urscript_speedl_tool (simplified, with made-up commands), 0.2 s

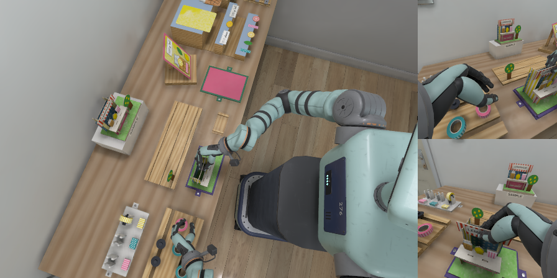R -23 859 147, -27 76 -59, -92 -3 38, 1, tips 13 30 105, 18 42 105, 3 45 105. L -71 846 -48, 20 77 61, 95 0 -30, 15, tips 13 -26 105, 18 -53 106, 3 -53 106. Base. Camera 1809, 0 96 28, 100 0 0

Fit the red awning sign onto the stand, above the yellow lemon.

right: speedl(in_tool([0.000, 0.000, 0.000, 0.00, 0.00, 0.00]), a=5)
right: rq_move(220)
right: set_thumb([0.000, -0.021, 0.004])
right: set_index([-0.001, 0.028, -0.001])
right: set_middle([0.000, 0.024, 0.003])
left: speedl(in_tool([0.000, 0.000, 0.000, 0.00, 0.00, 0.00]), a=5)
left: rq_move(209)
left: set_thumb([0.000, 0.000, 0.000])
left: set_index([0.000, 0.000, 0.000])
left: set_middle([0.000, 0.000, 0.000])
set_base([0.000, 0.000, 0.00])
